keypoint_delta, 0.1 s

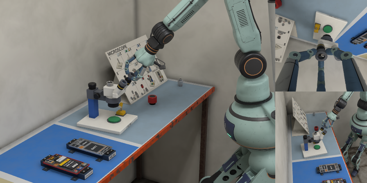R -31 673 1915, -53 82 23, -59 -16 -79, 28, tips 0 -21 146, 19 11 146, -20 11 146. Base. Camera 1683, 0 37 93, 100 1 0

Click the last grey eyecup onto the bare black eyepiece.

R498505503491498489509502512t500509496i488493494m513493494 B500500500
